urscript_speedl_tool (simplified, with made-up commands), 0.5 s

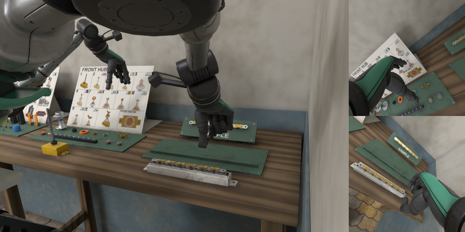R 68 249 601, -1 100 0, 42 1 91, 17, tips 17 24 107, 17 69 108, 6 44 74, -10 41 66, -21 39 60. L -218 147 989, 0 100 0, -43 0 -90, 96, tips 15 12 123, 21 -106 124, 4 -106 125, -13 -107 122, -28 -104 102. Base. Camera 370, -2 28 96, 100 6 0

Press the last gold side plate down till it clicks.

halt
